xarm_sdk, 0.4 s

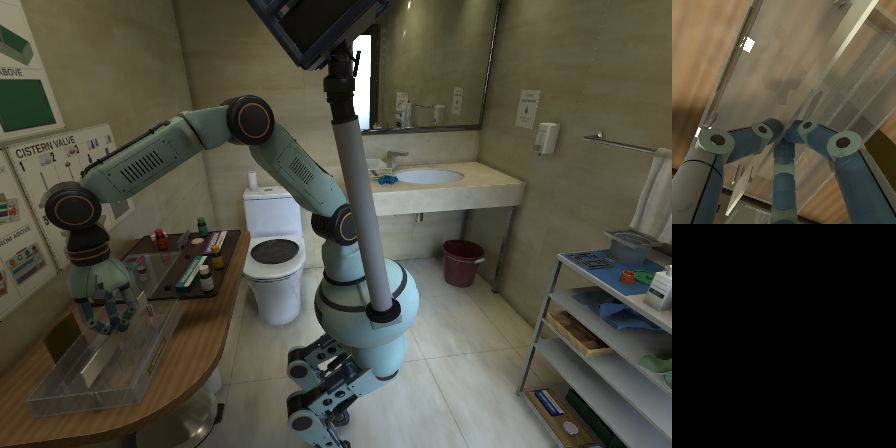R 448 288 83, 0 4 -100, 100 0 0, 0, tips 0 -10 146, 6 4 146, -6 4 146. Base. Camera 72 838 516, -11 -90 -41, -99 13 -2
arm.set_servo_cartesian([448.3, 287.9, 83.0, -179.8, -2.6, 89.8])
arm.set_gripper_position(0)
arm.move_thumb(0.0, -9.8, 146.5)
arm.move_index(5.8, 3.5, 146.1)
arm.move_middle(-5.8, 3.5, 145.9)
base.move(0.0, 0.0, 0.0)

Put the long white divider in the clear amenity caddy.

arm.set_servo_cartesian([448.2, 285.7, 77.8, -179.1, -2.7, 89.7])
arm.set_gripper_position(30)
arm.move_thumb(0.0, 5.6, 138.2)
arm.move_index(-9.3, -9.2, 134.1)
arm.move_middle(8.3, -9.3, 134.9)
